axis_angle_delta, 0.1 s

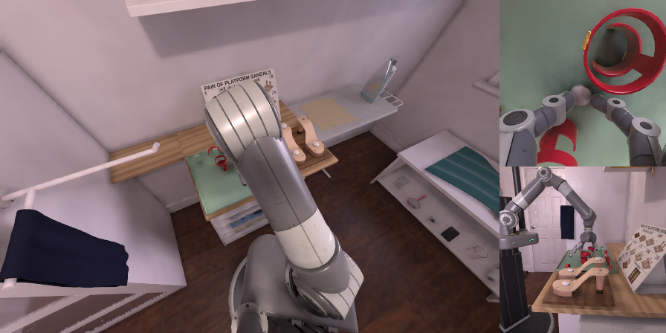R 516 311 35, 0 0 -100, -76 -65 0, 19, tips 0 -22 176, 30 125 157, 0 20 178, -30 125 157. Camera 11 168 756, 56 9 -82, 15 -99 0

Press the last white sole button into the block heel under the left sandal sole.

position: 0.0 0.0 -0.3; rotation: 0.53 -0.84 0.13 0.1; gripper: 1.9; thumb: 0.0 0.0 0.0; index: 0.0 0.0 0.0; middle: 0.0 0.0 0.0; ring: 0.0 0.1 0.1
